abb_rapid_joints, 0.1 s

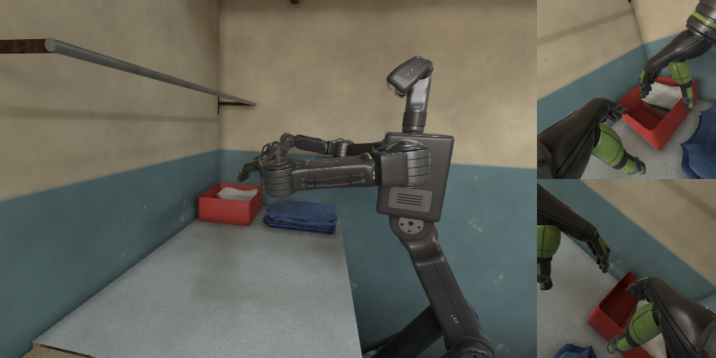R joints 81 43 -74 85 75 -54 19, 624 -160 232, 9 16 -98, 90 42 15, 90, tips 15 -6 125, 21 100 125, 4 99 125, -12 99 122, -28 98 106. L joints 80 21 -79 93 40 -59 72, 595 -47 232, 20 -33 -92, -95 17 -26, 90, tips 15 6 124, 21 -99 125, 4 -99 125, -12 -99 122, -28 -99 105. Torso joints 478. Base. Camera 105 960 487, 38 -90 -21, -92 -40 4
T_ROB_R: MoveAbsJ [81.2,42.8,-74.0,84.9,74.9,-54.0,19.0], vmax, fine, tool0;
T_ROB_R: g_MoveTo 90.0;
T_ROB_R: Set_thumb [14.8,-5.6,124.6];
T_ROB_R: Set_index [21.3,99.6,125.3];
T_ROB_R: Set_middle [4.2,99.3,125.1];
T_ROB_R: Set_ring [-12.5,99.0,121.8];
T_ROB_R: Set_little [-27.6,98.0,105.6];
T_ROB_L: MoveAbsJ [80.0,21.2,-79.1,92.6,40.3,-59.4,72.3], vmax, fine, tool0;
T_ROB_L: g_MoveTo 89.6;
T_ROB_L: Set_thumb [14.9,5.7,124.4];
T_ROB_L: Set_index [20.6,-98.7,125.0];
T_ROB_L: Set_middle [3.9,-99.1,125.4];
T_ROB_L: Set_ring [-12.4,-99.2,121.8];
T_ROB_L: Set_little [-27.7,-99.3,104.9];
Set_torso [478.5];
Set_base [0.0,0.0,0.0];

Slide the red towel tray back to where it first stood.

T_ROB_R: MoveAbsJ [81.7,41.6,-74.0,88.1,71.7,-54.9,24.9], vmax, fine, tool0;
T_ROB_R: g_MoveTo 89.6;
T_ROB_R: Set_thumb [14.9,-5.5,124.7];
T_ROB_R: Set_index [21.2,99.3,125.0];
T_ROB_R: Set_middle [4.3,99.6,125.0];
T_ROB_R: Set_ring [-12.4,99.4,121.8];
T_ROB_R: Set_little [-27.8,99.1,105.1];
T_ROB_L: MoveAbsJ [80.5,26.6,-78.0,99.0,40.9,-62.6,72.7], vmax, fine, tool0;
T_ROB_L: g_MoveTo 89.4;
T_ROB_L: Set_thumb [15.0,4.9,124.0];
T_ROB_L: Set_index [20.6,-98.8,125.0];
T_ROB_L: Set_middle [4.0,-99.1,125.4];
T_ROB_L: Set_ring [-12.3,-99.6,121.7];
T_ROB_L: Set_little [-27.7,-99.3,105.0];
